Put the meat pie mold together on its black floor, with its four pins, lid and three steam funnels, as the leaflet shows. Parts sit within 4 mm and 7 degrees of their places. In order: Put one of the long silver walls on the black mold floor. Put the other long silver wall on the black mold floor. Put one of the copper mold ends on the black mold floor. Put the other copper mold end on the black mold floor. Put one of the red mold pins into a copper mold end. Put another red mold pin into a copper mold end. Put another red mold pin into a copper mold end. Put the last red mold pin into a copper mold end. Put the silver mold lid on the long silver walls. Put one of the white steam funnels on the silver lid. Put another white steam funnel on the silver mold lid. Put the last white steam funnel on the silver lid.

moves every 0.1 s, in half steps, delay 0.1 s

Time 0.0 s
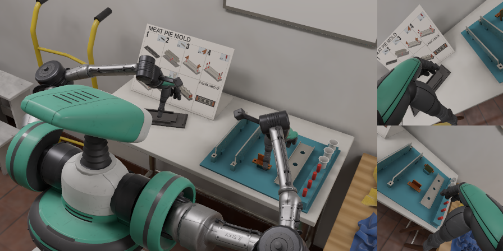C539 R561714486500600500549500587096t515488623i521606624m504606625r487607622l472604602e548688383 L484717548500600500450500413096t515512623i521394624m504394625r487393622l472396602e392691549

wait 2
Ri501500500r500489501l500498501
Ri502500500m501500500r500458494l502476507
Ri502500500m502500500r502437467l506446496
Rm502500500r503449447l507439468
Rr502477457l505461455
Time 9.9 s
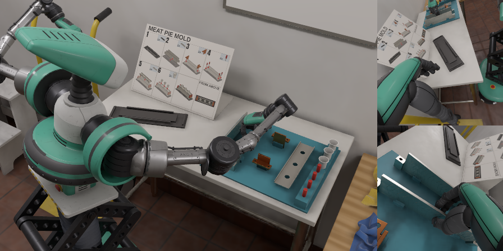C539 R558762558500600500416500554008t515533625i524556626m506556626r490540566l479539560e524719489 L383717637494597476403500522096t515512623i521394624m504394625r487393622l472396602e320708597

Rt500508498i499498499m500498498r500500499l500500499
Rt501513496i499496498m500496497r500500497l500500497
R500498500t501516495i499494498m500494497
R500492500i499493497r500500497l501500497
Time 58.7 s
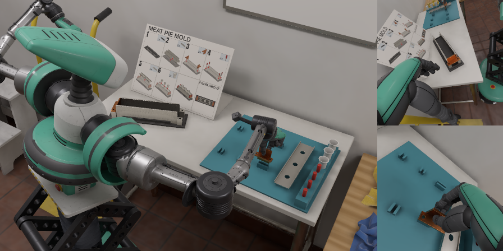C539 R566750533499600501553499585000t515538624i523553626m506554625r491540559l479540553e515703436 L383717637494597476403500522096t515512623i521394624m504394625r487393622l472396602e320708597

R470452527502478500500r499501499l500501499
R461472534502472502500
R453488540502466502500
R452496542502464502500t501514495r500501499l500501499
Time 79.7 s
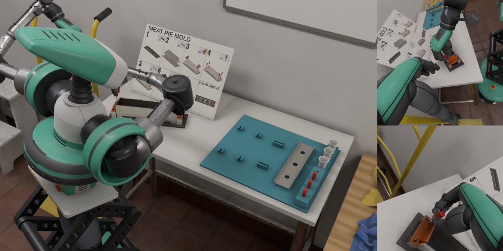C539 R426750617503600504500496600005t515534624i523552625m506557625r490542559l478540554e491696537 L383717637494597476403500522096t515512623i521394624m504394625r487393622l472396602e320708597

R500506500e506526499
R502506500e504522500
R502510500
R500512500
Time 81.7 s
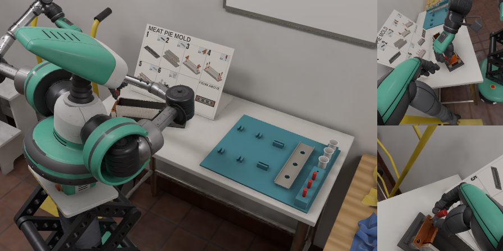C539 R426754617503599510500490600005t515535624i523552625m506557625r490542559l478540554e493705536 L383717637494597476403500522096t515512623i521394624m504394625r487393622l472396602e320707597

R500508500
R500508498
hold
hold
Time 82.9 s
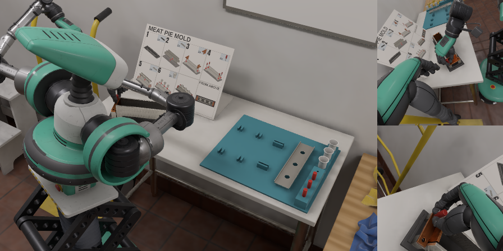C539 R426759617503599510500490600005t515535624i523552625m506557625r490542559l478540554e493712536 L383717637494597476403500522096t515512623i521394624m504394625r487393622l472396602e320708597

Rt500499500i500501500m500501500
Rt500498500i500502500m500501500
Rt500497500i500502500m500502499
Rt500496500i500503500m500502499
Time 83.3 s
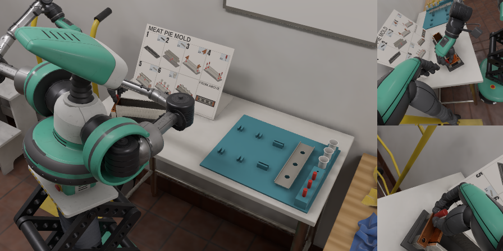C539 R426760617503599510500490600007t515534624i524554625m506559626r490542559l478540554e493712536 L383717637494597476403500522096t515512623i521394624m504394625r487393622l472396602e320707597

Rt500493501i500507500m500505500r500500501l500500501
Rt500492501i500509500r500500502l501499502
Rt500492501r500501503l501499504
Rt500492501r500501503l501499504
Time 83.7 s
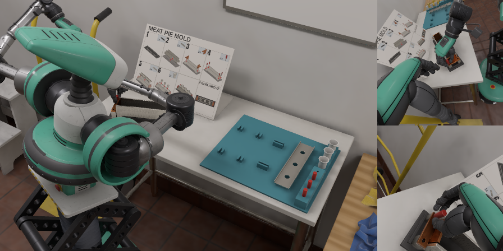C539 R426760617503599510500490599016t515532624i524562625m506564626r490542561l478540555e493712536 L383717637494597476403500522096t515512623i521394624m504394625r487393622l472396602e320707597

R500500498t500492501r500500502
R500478498r500500502l500500502
R502454496t501490501i500504500m500503499r500499501
R517442488500502500500t500498500r500499501
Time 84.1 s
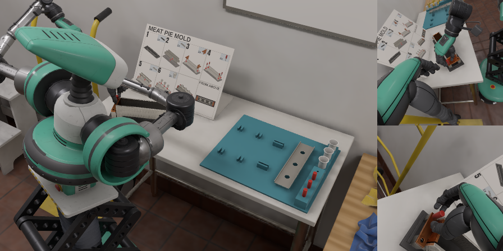C539 R426758617503599510500490600024t515525624i524564625m506564626r490542564l479539559e493712536 L383717637494597476403500522096t515512623i521394624m504394625r487393622l472396602e320707597

R538446477500506500500t500503500r500499501
R565466462500512500500e551470461
R586488450500516500500t500504500r500499501e564474446
R596498445498516502500e568490434
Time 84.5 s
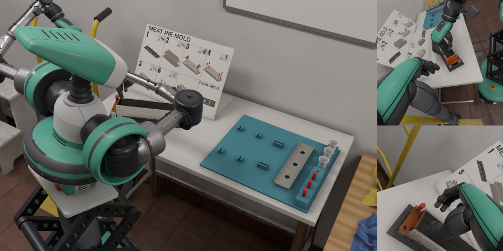C539 R436748611504599510507490599027t515525625i524568625m506567625r490541565l478539559e500706531 L383717637495597476403500522096t515512623i521394624m504394625r487393622l472396602e320707597

R597500443498516502500r500499501e564500428
R595500443498518500500e560502424
R595500443496518500500e551502423
R595500443496518502500e547502418
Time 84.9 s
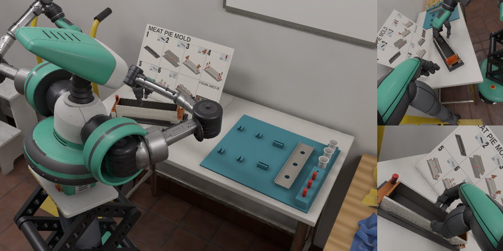C539 R457748599504599509519490598026t515526625i524568625m506567625r490540566l478539559e514705516 L383717637494597476403500522096t515512623i521394624m504394625r487393622l472396602e320708597

R595500443498518502500e540502412
R595502443498518500500e534502411
R595500443498516500500e528500407
R595500443496516500500
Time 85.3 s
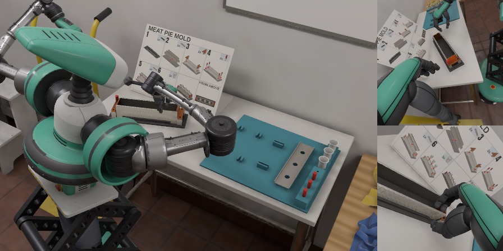C539 R478748587504600508532491594026t515526625i524568625m506567625r490540566l478539559e523706497 L383717637495597476403500522096t515512623i521394624m504394625r487393622l472396602e320707597

R595498443498518500500
R595500443498518502500
R593500444498516502500
R593500444498516500500e495496416
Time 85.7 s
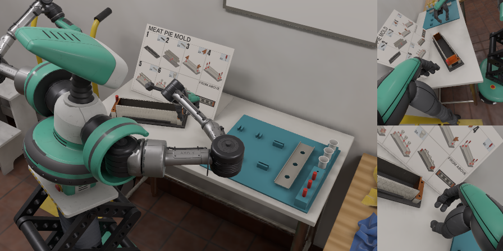C539 R498747574503600506544493589026t515526625i524568625m506567625r490540566l478539559e526707476 L383717637494597476403500522096t515512623i521394624m504394625r487393622l472396602e320708597

R596500445498518500500e491492420
R596500445498518502500
R593498444498518502500
R593498444498516500500
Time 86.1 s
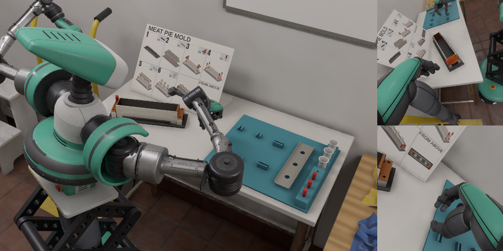C539 R519748562503600505555494583026t515526625i524568625m506567625r490540566l478539559e524707458 L383717637494597476403500522096t515512623i521394624m504394625r487393622l472396602e320708597

R595500443498516500500
R593500444498518502500
R593498444498518500500
R593498444500516500500e483494465
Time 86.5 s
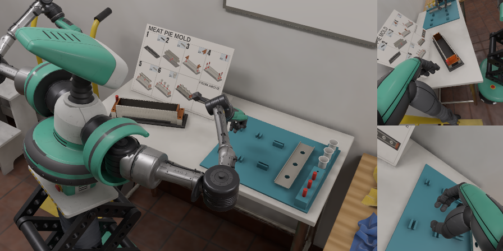C539 R540747550502600504566496575026t515526625i524568625m506567625r490540566l478539559e520707445 L383717637494597476403500522096t515512623i521394624m504394625r487393622l472396602e320708597

R593500444500516500500e483492467
R593498444498518500500
R593500444498518502500
R593502444498518502500
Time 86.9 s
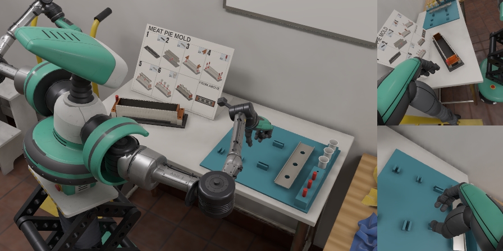C539 R560747538502600503575497566026t515526625i524568625m506567625r490540566l478539559e517706439 L383717637494597476403500522096t515512623i521394624m504394625r487393622l472396602e320707597

R594498446500518500500
R594498446500518500500
R593500444498516500500
R591500444498516500500
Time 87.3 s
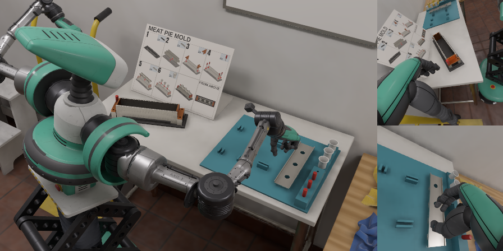C539 R581747526501600502583498556026t515526625i524568625m506567625r490540566l478539559e516707438 L383717637494597476403500522096t515512623i521394624m504394625r487393622l472396602e320707597

R592498446500518500500
R590498448500518500500e514494525
R584502450498516498500e512492525
R557508467498510498500
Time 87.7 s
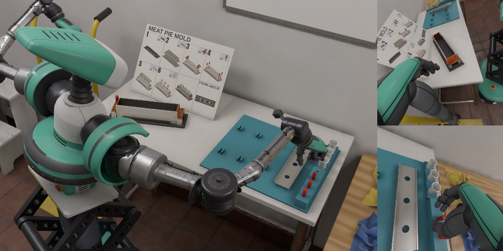C539 R601747514500600501589500545026t515526625i524568625m506567625r490540566l478539559e519707442 L383717637494597476403500522096t515512623i521394624m504394625r487393622l472396602e320708597

R531514483500506498500
R511512493
hold
hold
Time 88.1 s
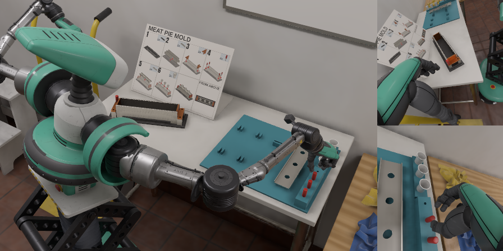C539 R607750510500600501591499541026t515526625i524568625m506567625r490540566l478539559e520707445 L383717637494597476403500522096t515512623i521394624m504394625r487393622l472396602e320708597

hold
R500518500
R500534500
R502540500
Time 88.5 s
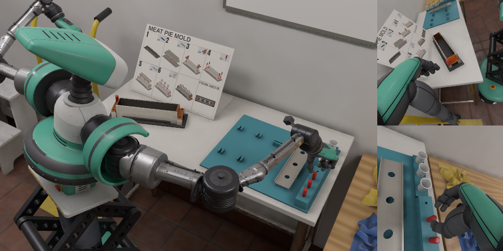C539 R607753510501600501591499541026t515526625i524568625m506567625r490540566l478539559e520707445 L383717637494597476403500522096t515512623i521394624m504394625r487393622l472396602e320708597

R502534500
R500520500
hold
hold
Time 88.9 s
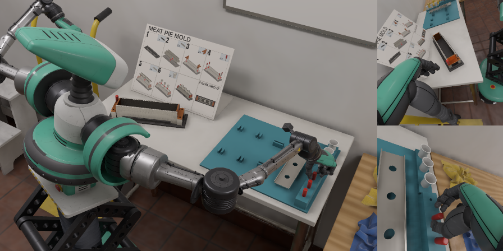C539 R607759510501600501591499542026t515526625i524568625m506567625r490540566l478539559e520709445 L383717637494597476403500522096t515512623i521394624m504394625r487393622l472396602e320708597

Rt500503500i500498501m500498501
Rt500505500i500496501m500496501
Rt500505500i500495500m500496500
Rt500505500i500493500m500494500
Rt500505500i500493500m500494500
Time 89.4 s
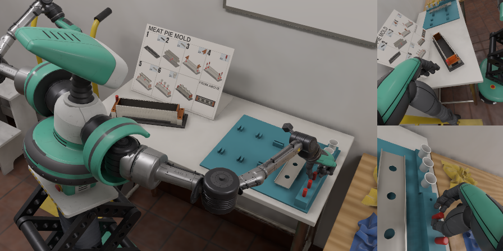C539 R607758510501600501591499542019t515530625i524564626m506564626r490540566l478539559e520709445 L383717637494597476403500522096t515512623i521394624m504394625r487393622l472396602e320708597

Rt500505500i500494500
Rt499500500i500493500m500494500
Rt500499500i500493500m500494500
Rt500503499i500497499m500499499
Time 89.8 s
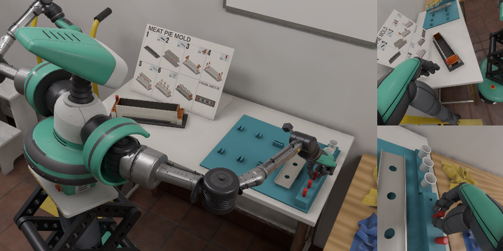C539 R607758510501600501591499541009t515533625i524557626m506558626r490540566l478539559e520709445 L383717637494597476403500522096t515512623i521394624m504394625r487393622l472396602e320708597

Rt501509497i499498498m500499498r500500498l501500499
Rr500500497l501500497
R500492500t500507498i500499499m500497499
R500482500t500506499r500500497
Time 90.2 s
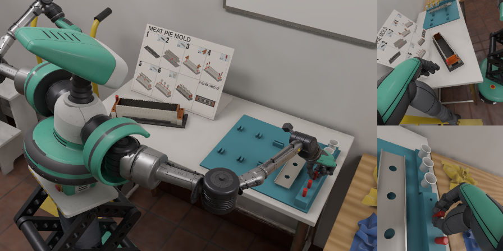C539 R607758510501600501591499542006t516535624i523553625m506557625r490540564l479539558e520709445 L383717637494597476403500522096t515512623i521394624m504394625r487393622l472396602e320708597

R500464502r500501498l500501498
R498448502r500501498
R490432505498496500500
R479424510500494500500
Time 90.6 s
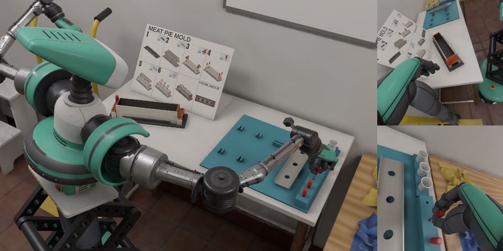C539 R607751510501600501591499541005t516535624i524553625m506558626r490541561l479540555e520708445 L383717637494597476403500522096t515512623i521394624m504394625r487393622l472396602e320708597

R456440522500490502500
R435464534500484502500
R419482541500480500500
R408494548500478500500m500495498r500501499e486496473
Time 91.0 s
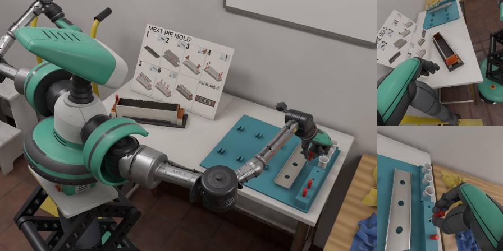C539 R598739515501600501587499548005t516535624i524553625m506558626r490541561l479540555e519705442 L383717637494597476403500522096t515512623i521394624m504394625r487393622l472396602e320708597

R402500551500476502500t499506498i499498499l500500499e488496479
R402500551500474502500r500501498e490496483
R402502551500476502500
R402502551500476502500i499498500
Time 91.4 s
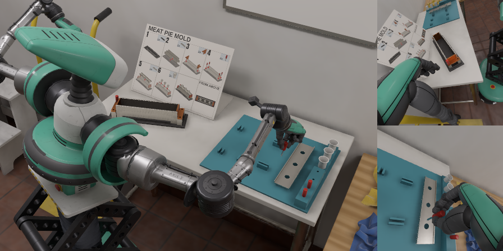C539 R578738526501600501578499563005t515535624i524553625m506558626r490542560l478540554e516704437 L383717637494597476403500522096t515512623i521394624m504394625r487393622l472396602e320707597

R402502553500476502500
R402502553500476502500
R402500551500476502500
R404500551500474502500
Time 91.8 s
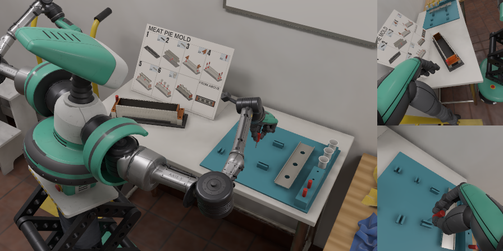C539 R559738535501600501567499574005t515535624i523553625m506558626r490542559l478540554e516705437 L383717637494597476403500522096t515512623i521394624m504394625r487393622l472396602e320708597

R404500551500476502500
R402500551500476502500t500506499i500499500e515492529
R402500551500476500500t500505499
R404498551500476500500r500500501
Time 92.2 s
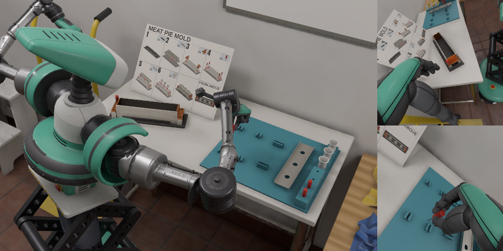C539 R535738548500600501550499586005t515535624i523553625m506558626r490542559l478540554e519704442 L383717637494597476403500522096t515512623i521394624m504394625r487393622l472396602e320708597

R404500551500476502500
R402500551500476502500
R402500551500476500500
R404500553500476500500e518490565
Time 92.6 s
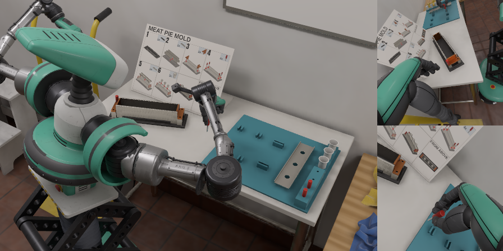C539 R514738558500600500534500594005t515535625i524553626m506557626r490542560l478540554e523704453 L383717637494597476403500522096t515512623i521394624m504394625r487393622l472396602e320708597

R404500551500476502500
R402498551502476502500
R402500551502476500500t500506498i500499499
R404500551500476500500t500505499e500490588
